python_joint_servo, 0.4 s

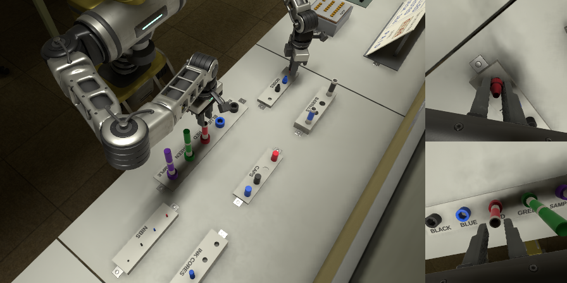R joints 94 21 -100 122 -91 81 -78, 297 -26 131, 0 0 -100, 0 -100 0, 25. L joints 92 77 -116 104 -96 67 -112, 374 402 37, 0 0 -100, 63 -77 0, 18. Torso joints 366. Base. Camera 667 -479 906, -33 43 -84, 80 60 0
right.servo_j([1.640, 0.361, -1.746, 2.136, -1.595, 1.405, -1.366])
right.gripper.move(0.025)
left.servo_j([1.598, 1.347, -2.023, 1.818, -1.675, 1.162, -1.962])
left.gripper.move(0.018)
torso.move(0.366)
base.move(0.000, 0.000, 0.000)

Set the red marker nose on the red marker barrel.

right.servo_j([1.659, 0.599, -1.746, 2.136, -1.574, 1.422, -1.607])
right.gripper.move(0.016)
left.servo_j([1.654, 1.391, -1.972, 1.925, -1.671, 1.269, -1.809])
left.gripper.move(0.014)
